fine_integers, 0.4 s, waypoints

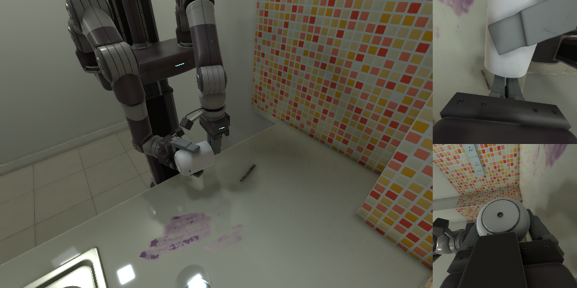R 519 -94 110, 92 39 4, 5 -2 -100, 84. L 511 -21 114, -1 -3 -100, -99 12 1, 9. Camera 946 -288 552, -65 41 -63, 57 82 -6
51917,-9352,11019,-13583,8608,-9474,8387,51125,-2107,11426,20677,-23289,268,913

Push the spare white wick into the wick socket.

51903,-9364,11033,-13586,8605,-9474,7300,51127,-2121,11441,20670,-23298,274,0
